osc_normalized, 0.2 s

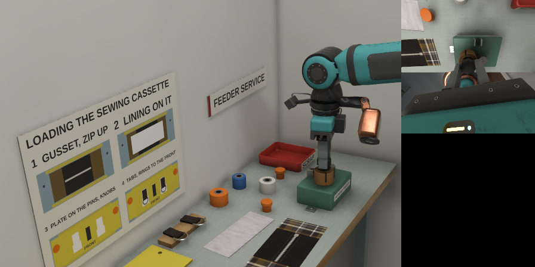R 570 68 111, 0 -1 -100, 39 -92 1, 31. Camera -64 1067 661, 67 -64 -37, -71 -70 -7

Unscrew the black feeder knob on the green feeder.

[0.003, -0.004, 0.005, 0.001, 0.008, 0.463, 0.99]
